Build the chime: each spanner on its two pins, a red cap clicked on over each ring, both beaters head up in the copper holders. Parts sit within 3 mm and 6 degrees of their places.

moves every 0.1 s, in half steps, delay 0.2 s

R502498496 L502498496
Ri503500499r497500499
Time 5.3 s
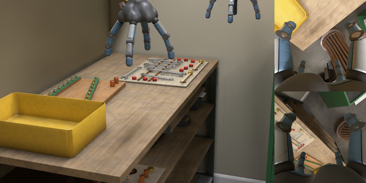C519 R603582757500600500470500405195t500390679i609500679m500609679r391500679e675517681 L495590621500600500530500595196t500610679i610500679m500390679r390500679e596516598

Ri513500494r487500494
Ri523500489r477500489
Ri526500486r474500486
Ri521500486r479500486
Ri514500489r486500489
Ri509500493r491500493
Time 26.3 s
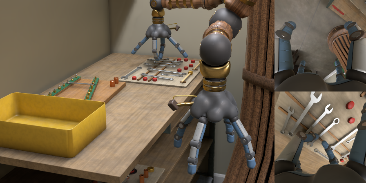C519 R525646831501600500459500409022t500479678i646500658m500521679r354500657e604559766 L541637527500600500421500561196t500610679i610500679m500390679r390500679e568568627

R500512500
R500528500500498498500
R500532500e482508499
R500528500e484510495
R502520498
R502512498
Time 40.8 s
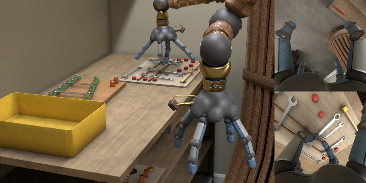C519 R530645802505600498461500408022t500479679i646500657m500521679r354500657e621548767 L541637527500600500421500561196t500610679i610500679m500390679r390500679e568568627

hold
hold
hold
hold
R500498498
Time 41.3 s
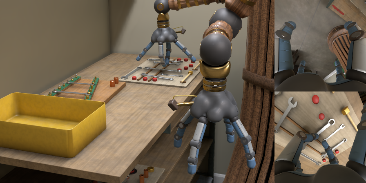C519 R531647803505600498462500408022t500479679i646500657m500521679r354500657e621548767 L541637527500600500421500561196t500610679i610500679m500390679r390500679e568568627

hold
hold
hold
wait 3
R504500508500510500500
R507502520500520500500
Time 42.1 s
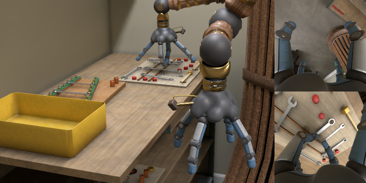C519 R531647803505600498462500408022t500479679i646500657m500521679r354500657e621548767 L541637527500600500421500561196t500610679i610500679m500390679r390500679e568568627

R509504526500528500500
R509506528500532498500
R509504526500528498500
R507502522500522500500
R505502516500516500500
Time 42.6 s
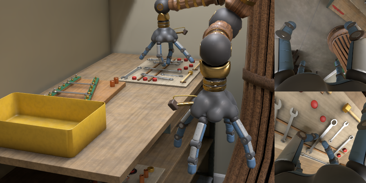C519 R532648809505600496442500419022t500479679i646500657m500521679r354500657e619551766 L541637528500600500421500561196t500610679i610500679m500390679r390500679e568568627

R503500510500510500500
R504500504500506500500
hold
hold
hold
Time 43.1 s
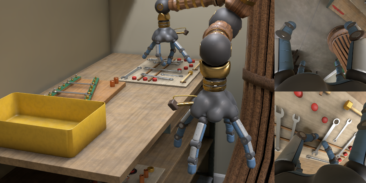C519 R533649812505600495433499426022t500479679i646500657m500521679r354500657e617552765 L541637527500600500421500561196t500610679i610500679m500390679r390500679e568568627

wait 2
R498498494502492500500
R495498488502482500500
R493498484502476500500
R493498482500474502500
R493498484500476502500
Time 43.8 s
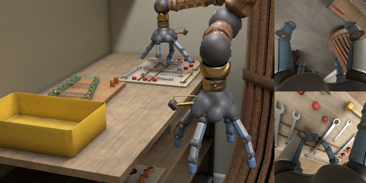C519 R532648811505600496438500422022t500479679i646500657m500521679r354500657e617551766 L541637527500600500421500561196t500610679i610500679m500390679r390500679e568568627

R495498488500480502500
R496498492500486502500
R498498492500492500500
hold
hold
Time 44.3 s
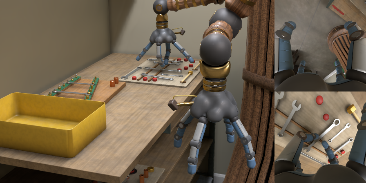C519 R530648808505600498456500410022t500479679i646500657m500521679r354500657e618549768 L541637527500600500421500561196t500610679i610500679m500390679r390500679e568568627

hold
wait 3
R486508507502500504500
R469516514504500506500
R465520516504500506500
R469520514504500506500
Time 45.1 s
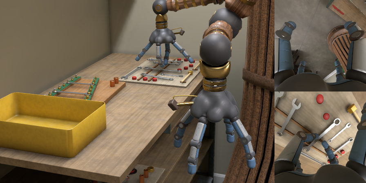C519 R528649808504600498456500410022t500479679i646500657m500521679r354500657e617549768 L541637527500600500421500561196t500610679i610500679m500390679r390500679e568568627

R483518509
R496516502
hold
hold
R502498500
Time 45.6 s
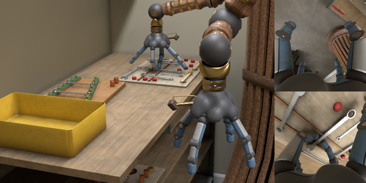C519 R521655811500600500456500410022t500479679i646500657m500521679r354500657e611552769 L541637528500600500421500561196t500610679i610500679m500390679r390500679e568568627

hold
hold
hold
Rt500504500m500495500
hold
Rt500505500m500495500
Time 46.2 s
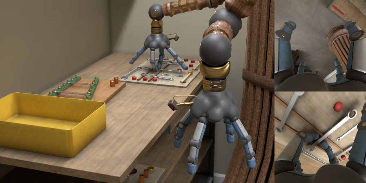C519 R521655811500600500456500410022t500479679i646500657m500521679r354500657e611552769 L541637528500600500421500561196t500610679i610500679m500390679r390500679e568568627

Rt500505500m500495500
Rt500505500m500495500
Rt500505500m500497500
Rt500503498i499500501m500494497r501500501
Rt500506495i493500506m500488492r505500504
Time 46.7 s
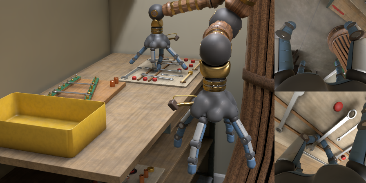C519 R521655811500600500456501410010t500486679i646500657m500515680r354500657e611552769 L541637527500600500421500561196t500610679i610500679m500390679r390500679e568568627

Rt500509493m500484489r507500506
Ri492500506m500486491r508500506
Ri492500506r508500506
Ri492500506r508500506
Ri492500505r508500505
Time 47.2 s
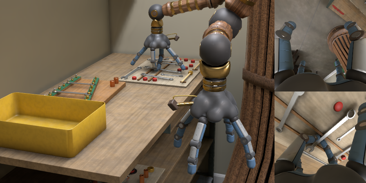C519 R521655811500600500456500410008t500486678i638500664m500513678r362500664e611552769 L541637528500600500421500561196t500610679i610500679m500390679r390500679e568568627

Ri492500505r508500505
R500498502i492500505r508500505
R494498504i492500505r508500505
R490498505500500502500i491500505r509500505
R488498507
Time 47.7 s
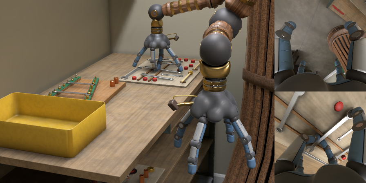C519 R521655812500600500456500410008t500486678i626500672m500513678r374500672e611552769 L541637527500600500421500561196t500610679i610500679m500390679r390500679e568568627

R488498505
R490498505i496500501r504500501
R494498504
hold
hold
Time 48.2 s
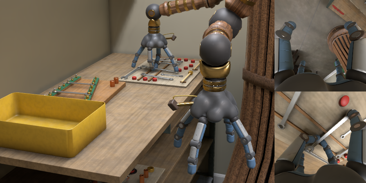C519 R518655813500600500456500410008t500486678i618500676m500513678r383500676e608552771 L541637527500600500421500561196t500610679i610500679m500390679r390500679e568568627

hold
Rt500505498i499500501m500493497
Rt500501500i501500500m500499500
Rt500499500i500500499m500501500
Rt500498499i500500499m500501499
Rt500498499i499500500m500502499
Rt500497500i501500500m500503500r498500499
Rt500496500m500505500
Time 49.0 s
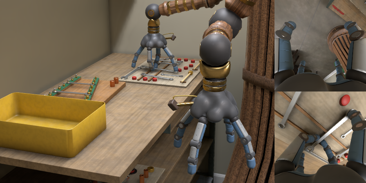C519 R517655813500600500456500410012t500484678i618500675m500515678r384500676e607552771 L541637527500600500421500561196t500610679i610500679m500390679r390500679e568568627

Rt500498500i501500500
Rt500499500i501500500m500502500
hold
hold
hold
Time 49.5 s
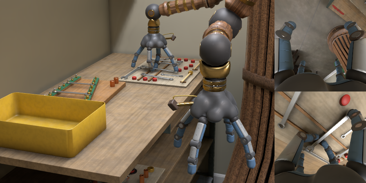C519 R517655813500600500456500410020t500480678i620500675m500520678r383500676e607552771 L541637527500600500421500561196t500610679i610500679m500390679r390500679e568568627

R506496496i499500500
R514492493
R521490489498500500500e515502489
R521490489
R514492493
hold
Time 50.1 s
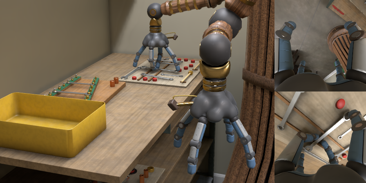C519 R520654812500600500456499410020t500480678i619500675m500520678r383500676e610552769 L541637527500600500421500561196t500610679i610500679m500390679r390500679e568568627

Rt500499500i511500494m500501500r488500494
Ri515500492r481500489
Ri520500488m500501501r483500490
Rt500499501i515500489r486500491
Ri510500492r490500493
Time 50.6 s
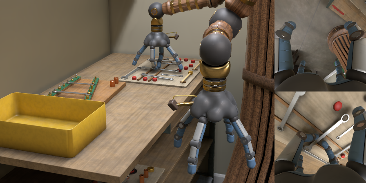C519 R521653811500600499456499410021t500479678i631500668m500520678r369500669e611552769 L541637528500600500421500561196t500610679i610500679m500390679r390500679e568568627

Ri504500496r492500494
Ri503500497
Ri503500497r497500497
Ri503500497
Ri503500497
R504502500502502500500i503500497r496500496
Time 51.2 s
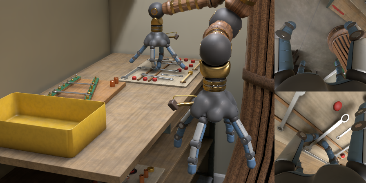C519 R521653811500600499456499410023t500479679i639500663m500521679r356500659e611552769 L541637527500600500421500561196t500610679i610500679m500390679r390500679e568568627

R506508500502504500500
R506508500i505500496
R504504500
hold
Ri505500496
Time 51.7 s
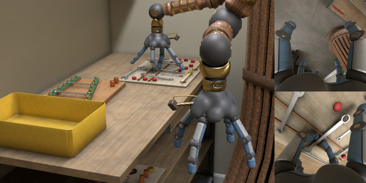C519 R522655812500600500454500411023t500479679i637500665m500521679r357500660e611553768 L541637527500600500421500561196t500610679i610500679m500390679r390500679e568568627

Ri505500496
Rt500506500m500494500r497500497
R504500498
Rt500506500m500494500
R502500500t500506499m500494499
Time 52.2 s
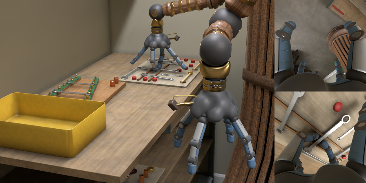C519 R522655812500600500454500411021t500480679i645500659m500520679r357500660e611553768 L541637527500600500421500561196t500610679i610500679m500390679r390500679e568568627

Rt500506499m500498499
Rt500504498m500492496r497500497
Rt500512492i499500501m499480487r500500499
Rt500519486i495500504m500468478r503500503
R502486498t500522485i491500507m500466476r506500505
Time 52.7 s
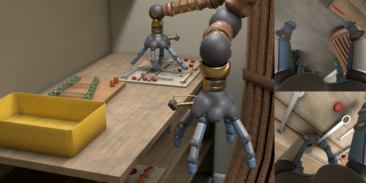C519 R522655812500600500454500411009t500487679i644500659m500515680r358500661e611553768 L541637527500600500421500561196t500610679i610500679m500390679r390500679e568568627

R500460496i491500507r506500505
R493450488500508500500i492500506r507500505
R483458473500520500500i492500505
R472470460500528500500i492500505r504500503
R462478452498532500500i493500504r505500503
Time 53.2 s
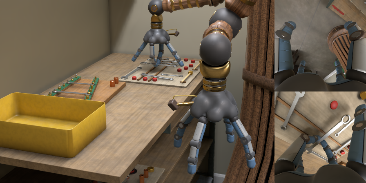C519 R520648810500600500450500413006t500488678i633500668m500514679r368500669e613552768 L541637528500600500421500561196t500610679i610500679m500390679r390500679e568568627

R459482448498536500500i493500504r504500502
R459482448498536500500
R461482448500536500500i494500503r503500502
R459482446500536500500r506500503
R459482446498536502500
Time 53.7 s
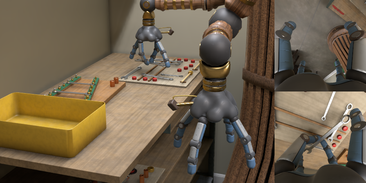C519 R509643796500600499425499434006t500488678i623500674m500514679r373500672e608559762 L541637527500600500421500561196t500610679i610500679m500390679r390500679e568568627

R459484446498536502500i496500502r503500501e462540460
R459486446500536500500i495500502r503500501e460540458
R459486444500536500500r504500502
R459486446498536500500
R459488446498536500500t500521486i494500503r504500501
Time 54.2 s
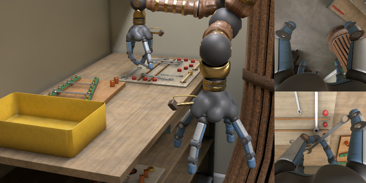C519 R497639781499600499406499465006t500488678i622500674m500514679r380500675e599570752 L541637527500600500421500561196t500610679i610500679m500390679r390500679e568568627

R459492446500536502500
R461492448500536502500
R463492450500534500500
R463494450500534500500
R463496448498536500500
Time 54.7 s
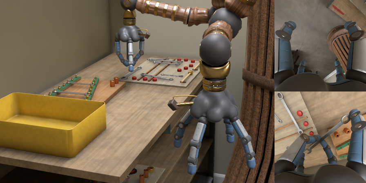C519 R485636767498600499400498499006t500488678i622500674m500514679r385500677e587579739 L541637527500600500421500561196t500610679i610500679m500390679r390500679e568568627

R461496448498536502500
R461496448500536502500
R461496448500536500500
R461498446500536500500
R461498446500536500500
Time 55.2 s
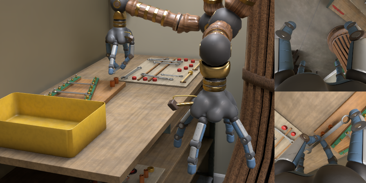C519 R474636753497600498406497534006t500488678i622500674m500514679r385500677e575585724 L541637527500600500421500561196t500610679i610500679m500390679r390500679e568568627

R461498448500536502500
R461498446500536502500
R463498448500536502500
R463498448500534500500
R463498450500534500500
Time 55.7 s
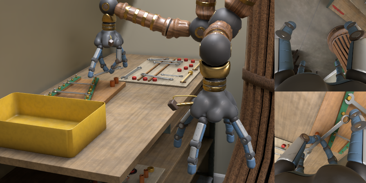C519 R462636738496600499424498565006t500488678i621500674m500514679r385500677e563588708 L541637527500600500421500561196t500610679i610500679m500390679r390500679e568568627

R463498448500536502500
R463500448500536502500
R461500446500536502500e455490436
R459500446500536502500e454486431
R457502444500536502500e457484438
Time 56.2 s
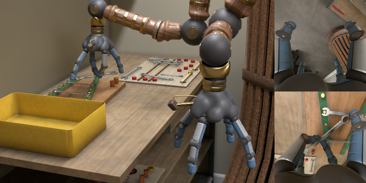C519 R451637724496600500451498587006t500488678i621500674m500514679r385500677e552587694 L541637527500600500421500561196t500610679i610500679m500390679r390500679e568568627

R459502446500536502500
R461502446500536502500
R461504446500536502500
R461504446500536502500
R461502448498536502500
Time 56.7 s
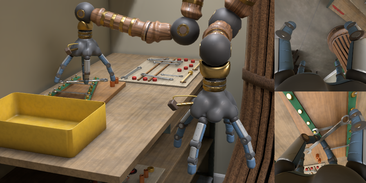C519 R439638709495600501484498599006t500488678i621500674m500514679r385500677e541583678 L541637527500600500421500561196t500610679i610500679m500390679r390500679e569568627

R461502448498536502500
R463504450500534500500
R466504454500532502500
R472506460500528502500
R479508471500522502500
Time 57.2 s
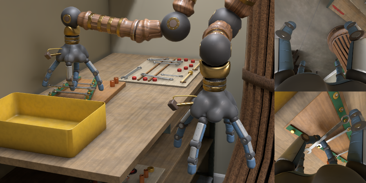C519 R427640695496600501519500598006t500488678i621500674m500514679r385500677e531576664 L541637527500600500421500561196t500610679i610500679m500390679r390500679e569568628

R487510479500514502500
R493514486
R498512494
hold
R502498498500500500500
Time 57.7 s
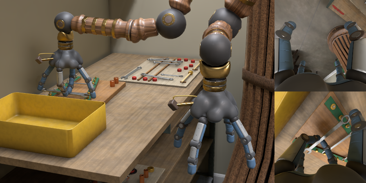C519 R422644689495600502533500594006t500488678i621500674m500514679r385500677e526572659 L541637527500600500421500561196t500610679i610500679m500390679r390500679e569568628

R502496498
hold
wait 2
R504496502
hold
hold
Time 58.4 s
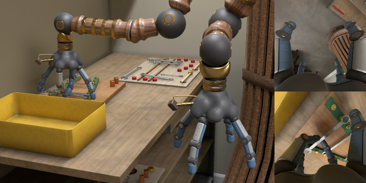C519 R422644689495600502533500594006t500488678i621500674m500514679r385500677e526572659 L541637527500600500421500561196t500610679i610500679m500390679r390500679e569568628

hold
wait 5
R500508500498502496500
R498518500497502490500
R500518500
R502514498
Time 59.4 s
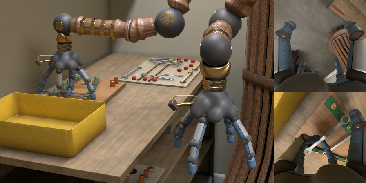C519 R422646689498600501534500594006t500488678i621500674m500514679r385500677e525571659 L541637527500600500421500561196t500610679i610500679m500390679r390500679e569568628

R504512500
R504510500
R502506500
hold
hold
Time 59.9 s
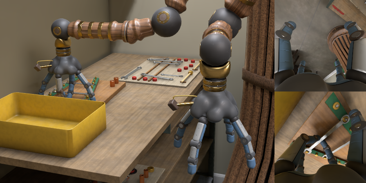C519 R422651689500600500534500594006t500488678i621500674m500514679r385500677e522571660 L541637527500600500421500561196t500610679i610500679m500390679r390500679e569568628

hold
R504498498t500511494i497500501m501482490
R504500498t500499500i500499500m500499500
Ri499500500m500501500
Rt500499499i499500500m500501499
Rt500499499m500502499
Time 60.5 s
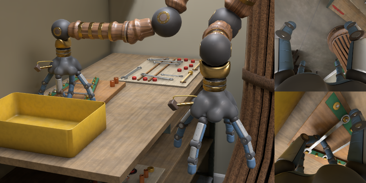C519 R422651689500600500534500594008t500487678i622500674m500514679r385500677e522571660 L541637527500600500421500561196t500610679i610500679m500390679r390500679e569568628

R502494500t500498500i500501500m500502500r498500499
R504474502t500494500i507500496m500505500r486500493
R510454509t500495501i518500489r483500491
R526456533i518500488r479500488
R547470561i515500490r486500491e521516513
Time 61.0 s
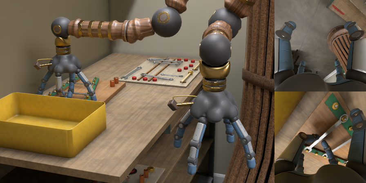C519 R422647689500600500534500594018t500481678i626500672m500519679r377500673e522571659 L541637527500600500421500561196t500610679i610500679m500390679r390500679e569568628

R560482579i508500494r488500491
R565490588i505500496r492500493
R565492590
R565490590500502498500i501500499
R567490588
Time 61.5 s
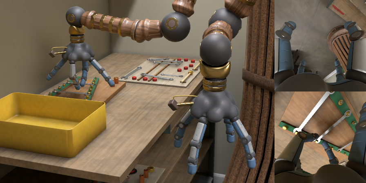C519 R436641708499600500534500594022t500479679i645500659m500521679r356500659e531576665 L541637527500600500421500561196t500610679i610500679m500390679r390500679e569568628

R565490588
R565490588
R567492588
R567494588500502500500
R567494588
